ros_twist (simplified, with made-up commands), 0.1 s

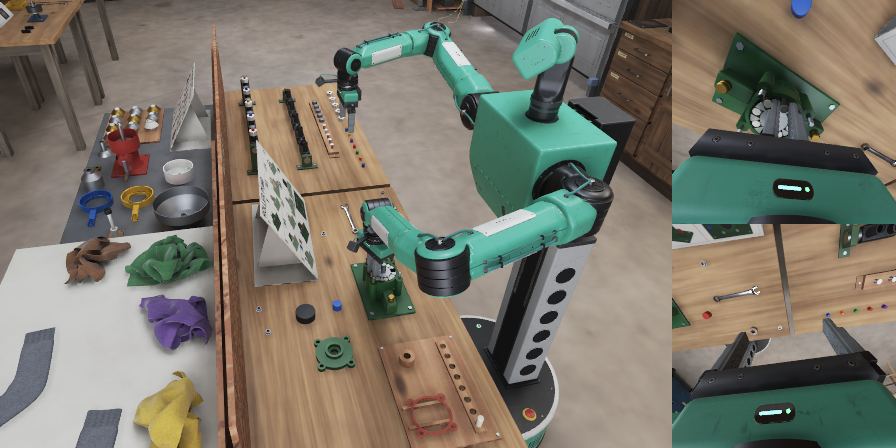R 436 -504 294, 0 0 -100, 0 -100 0, 110. L 479 18 84, 0 0 -100, 37 -93 0, 13. Base. Camera 818 1016 1083, -17 -76 -62, -98 22 1

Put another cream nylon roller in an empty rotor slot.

right_twist: {linear: {x: 0.000, y: 0.000, z: 0.000}, angular: {x: 0.00, y: 0.00, z: 0.00}}
right_gripper: {position: 0.110}
left_twist: {linear: {x: -0.001, y: 0.003, z: 0.000}, angular: {x: 0.00, y: 0.00, z: 0.00}}
left_gripper: {position: 0.028}
cmd_vel: {linear: {x: 0.000, y: 0.000}, angular: {z: 0.00}}
